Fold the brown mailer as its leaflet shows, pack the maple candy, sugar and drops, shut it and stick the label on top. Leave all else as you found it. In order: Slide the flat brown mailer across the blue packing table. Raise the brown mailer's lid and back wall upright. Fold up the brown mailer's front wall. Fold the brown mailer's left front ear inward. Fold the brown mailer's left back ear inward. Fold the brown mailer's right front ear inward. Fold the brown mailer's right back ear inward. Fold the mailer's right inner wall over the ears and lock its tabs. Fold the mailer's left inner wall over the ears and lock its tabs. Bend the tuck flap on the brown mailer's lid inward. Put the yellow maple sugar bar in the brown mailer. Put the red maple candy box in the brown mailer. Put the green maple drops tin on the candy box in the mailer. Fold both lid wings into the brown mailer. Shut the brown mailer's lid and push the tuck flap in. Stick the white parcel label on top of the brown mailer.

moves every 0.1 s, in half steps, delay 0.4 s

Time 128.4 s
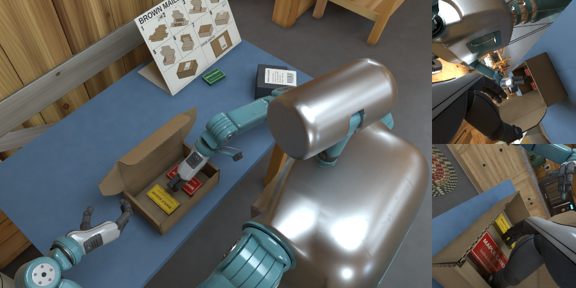C555 R482740387477595522433500426073t515504624i521594625m504590625e561714440 L438704343487542590401500485062t515492625i521415625m504415625e470718269

R565488561499534497500
R567506569497538496500
R565506570496540498500
R555506567498540499500
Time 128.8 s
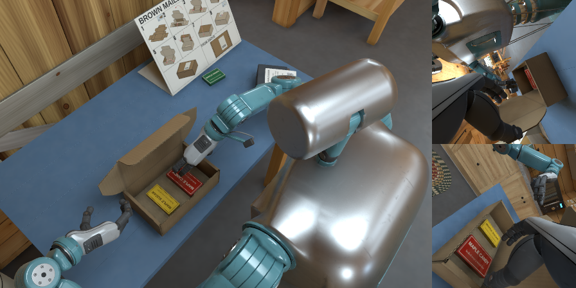C555 R489722389477594524428500431071t515504624i521590625m504590625e558706444 L438704343487542590401500485062t515492625i521415625m504415625e470718269

R540506566499540497500
R524506562499540497500
R511504560501540498500
R505502559502538501500
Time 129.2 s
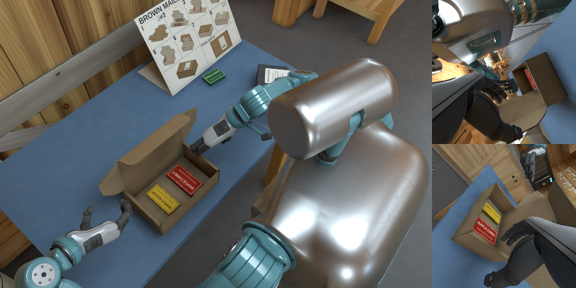C555 R503722404485595528411499454070t515504624i521589625m504590625e572706451 L438704343487542590401500485062t515492625i521415625m504415625e470718269

R502504560500540500500
R502504560500540500500
R501504562501540498500
R502506569501538498500
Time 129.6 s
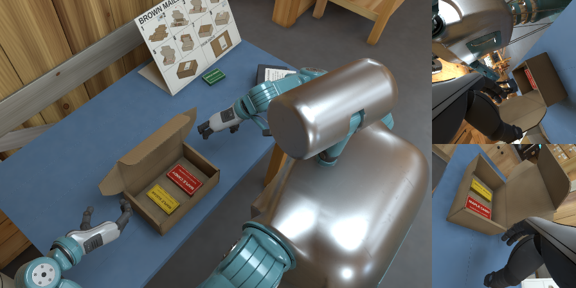C555 R508723417494595530402500482070t515504624i521589625m504590625e581706454 L438704343487542590401500485062t515492625i521415625m504415625e470718269

R499510579500538500500
R495514595502538501500
R492516606502536501500
R489518612502534501500
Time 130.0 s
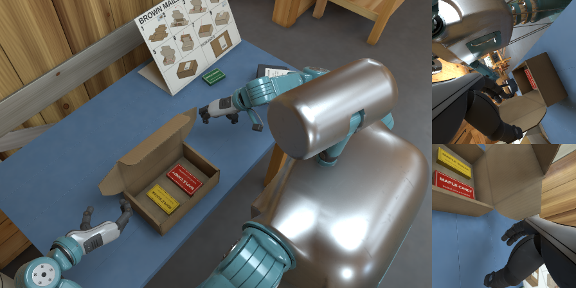C555 R508724430504595530401501511070t515504624i521589625m504590625e584706454 L438704343487542590401500485062t515492625i521415625m504415625e470718269

R489520612500534500500
R490520614500534500500
R488520613502534501500e490488506
R488520613502534501500
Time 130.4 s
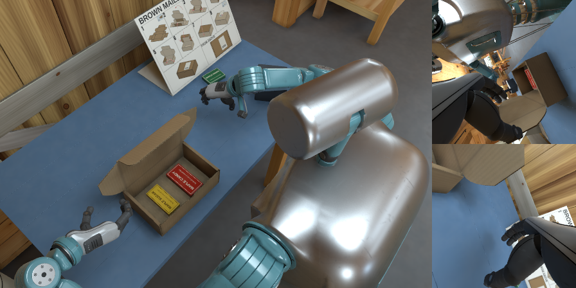C555 R507727451512595528407500537070t515504624i521589625m504590625e587705455 L438704343487542590401500485062t515492625i521415625m504415625e470718269

R488520613502532501500
R488520613502532501500
R489522607502532501500
R489530585502524501500
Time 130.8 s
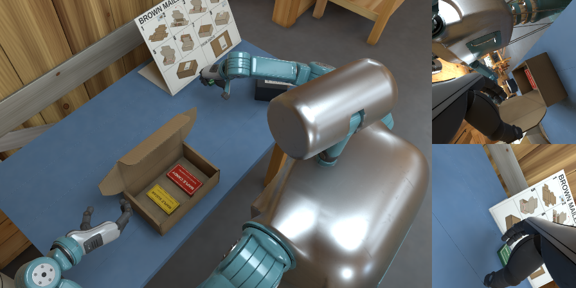C555 R505732475519595524419501559070t515504624i521589625m504590625e587703456 L438704343487542590401500485062t515492625i521415625m504415625e470718269

R493536557502516501500
R496526529502508501500
hold
hold
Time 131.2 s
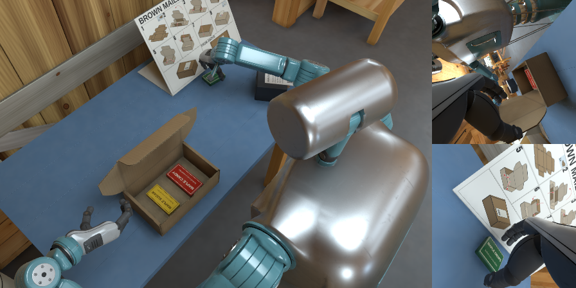C555 R503736498524595519435501576070t515504624i521589625m504590625e579701456 L438704343487542590401500485062t515492625i521415625m504415625e470718269

hold
hold
hold
R504514502500496500500
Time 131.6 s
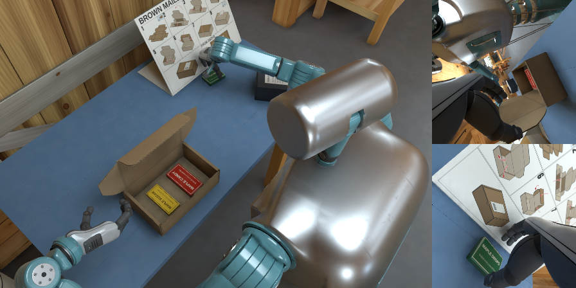C555 R502740503525595518440500580070t515504624i521589625m504590625e575701455 L438704343487542590401500485062t515492625i521415625m504415625e470718269

R505528503500490500500
R506534501
R503528499
R500520500
R500514500
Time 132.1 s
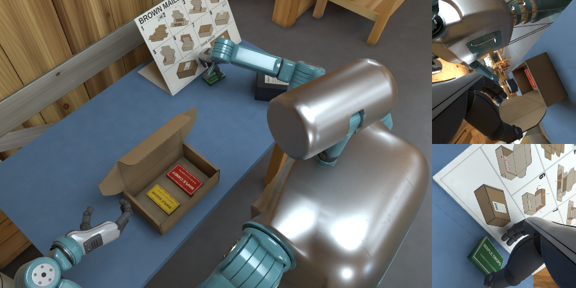C555 R503742503524595519438500578070t515504624i521589625m504590625e576702455 L438704343487542590401500485062t515492625i521415625m504415625e470718269

R500510500
hold
hold
Rt500503500i500496500m500497500
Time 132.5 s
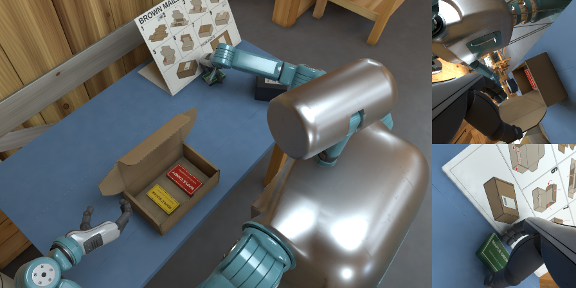C555 R503748503524595519436500577070t515504624i521589625m504590625e577704454 L438704343487542590401500485062t515492625i521415625m504415625e470718269

Rt500505500i500494500m500495500
Rm500495500
Rt500505500i500494500m500495500
Rt500504500i500494500m500495500
Rt500504500m500495500
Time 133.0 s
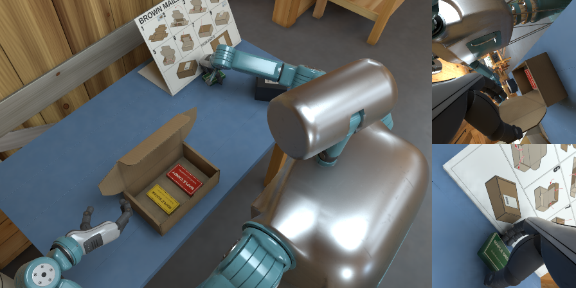C555 R503748503523595520436500577068t515505624i521588625m504588625e577704454 L438704343487542590401500485062t515492625i521415625m504415625e470718269

Rt500504500i500495500m500495500
Rt500504500i500495500m500495500
Rt500504500i500495500m500495500
Rt500499500i500499500m500501500
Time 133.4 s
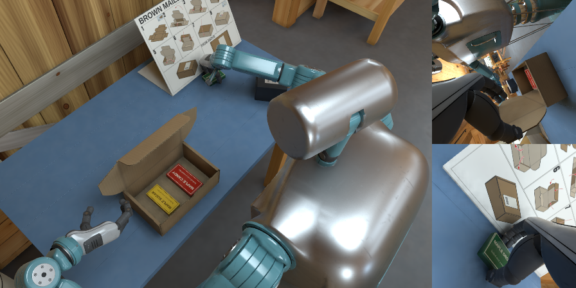C555 R503748503523595520436500577056t515511624i521582625m504582625e577704454 L438704343487542590401500485062t515492625i521415625m504415625e470718269

Rt500505500i500498500m500499500
Rt501510499i500496500m500498499
Rt501513499i500493500m500496499
Ri500493499m500495499
Rt500512499i500491499m500494499
hold
